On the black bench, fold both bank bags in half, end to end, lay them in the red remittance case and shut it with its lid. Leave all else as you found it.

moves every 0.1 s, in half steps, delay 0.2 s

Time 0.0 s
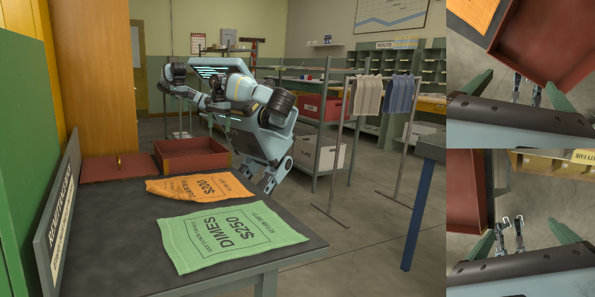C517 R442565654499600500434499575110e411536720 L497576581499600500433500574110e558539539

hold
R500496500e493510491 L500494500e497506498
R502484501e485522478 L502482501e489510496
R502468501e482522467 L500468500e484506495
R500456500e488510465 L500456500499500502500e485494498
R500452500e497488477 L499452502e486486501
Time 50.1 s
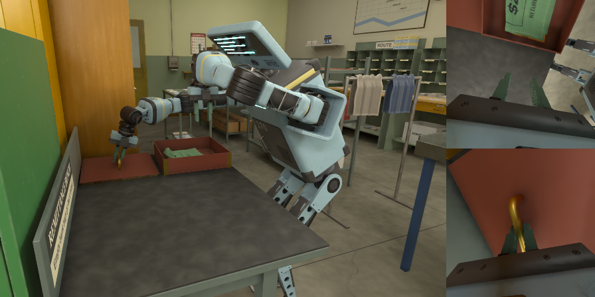C517 R386606550467594488587535535014e457550612 L482556533500600500594500535040e517517466

hold
R501472498
R503442499
R502408501
R510392503
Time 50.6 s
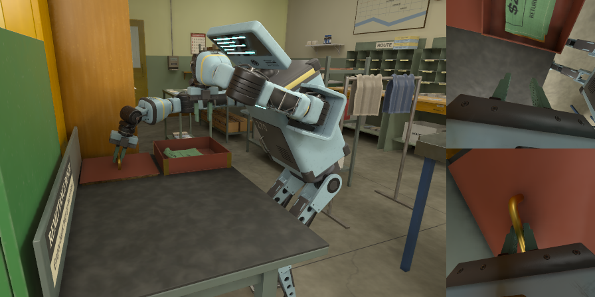C517 R386604549467594488587535535014e457547613 L481556533500600500594500535040e517517466

R526396511
R547416518498502499500
R567452528
R582480534
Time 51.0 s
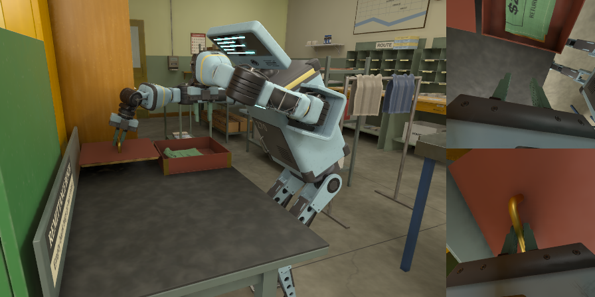C517 R390583551467594488587535535014e456537621 L482556532500600500594500535040e517517466

R593498538e501492586
R600500540e505492582 Le503494499
R604500540e509494575
R601496541
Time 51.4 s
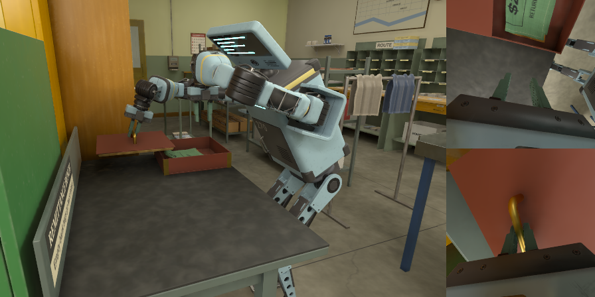C517 R408580559467594488587535534014e456536639 L482556533500600500594500535040e517517466

R601500541
R601498541501502498500
R602500539
R601500538e513496540
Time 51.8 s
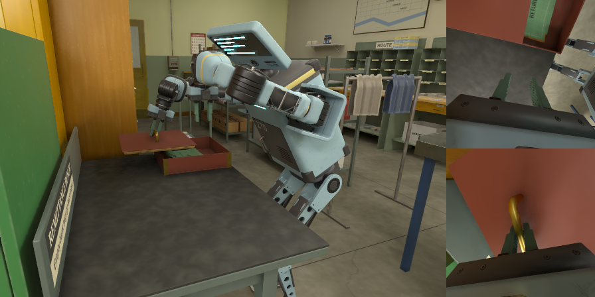C517 R430581568467594488587535534014e458535652 L482556533500600500594500535040e518516466

R600504540e514496543
R594506537e512498535
R580514530499500497500e509506524
R557516522e506508517
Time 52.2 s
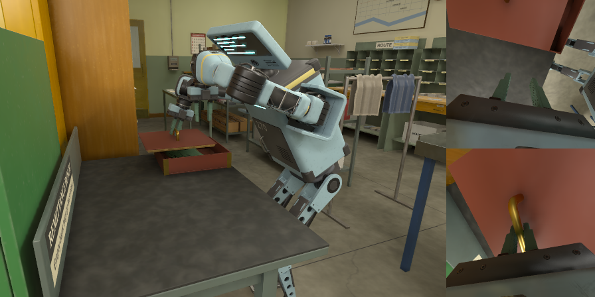C517 R451582577467594488588535534014e461535660 L482556533500600500594500535040e518516466

R534514513e503506511
Re501500503
hold
hold
